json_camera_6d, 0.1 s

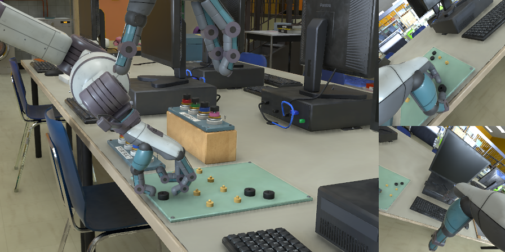R -22 -90 749, -1 97 23, 98 -4 19, 119, tips 21 -14 152, 30 130 154, 6 130 155. L -56 152 1178, 3 97 24, -100 5 -9, 17, tips 24 -32 133, 26 -85 135, 9 -54 92. Base. Camera 428, 1 -97 -23
{"right": {"position": [-0.022, -0.090, 0.749], "rotation": [-0.196, -0.228, 0.954, 0.981, -0.039, 0.192], "gripper": 0.119, "thumb": [0.021, -0.014, 0.152], "index": [0.030, 0.130, 0.154], "middle": [0.006, 0.130, 0.155]}, "left": {"position": [-0.056, 0.152, 1.178], "rotation": [0.095, 0.232, -0.968, -0.995, 0.049, -0.086], "gripper": 0.017, "thumb": [0.024, -0.032, 0.133], "index": [0.026, -0.085, 0.135], "middle": [0.009, -0.054, 0.092]}, "base": [0.000, 0.000, 0.000]}

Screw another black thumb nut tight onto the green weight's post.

{"right": {"position": [-0.023, -0.090, 0.749], "rotation": [-0.196, -0.228, 0.954, 0.981, -0.038, 0.192], "gripper": 0.119, "thumb": [0.021, -0.014, 0.152], "index": [0.030, 0.130, 0.154], "middle": [0.006, 0.130, 0.155]}, "left": {"position": [-0.056, 0.160, 1.180], "rotation": [0.095, 0.231, -0.968, -0.995, 0.051, -0.086], "gripper": 0.018, "thumb": [0.025, -0.032, 0.133], "index": [0.026, -0.085, 0.135], "middle": [0.009, -0.054, 0.093]}, "base": [0.000, 0.000, 0.000]}
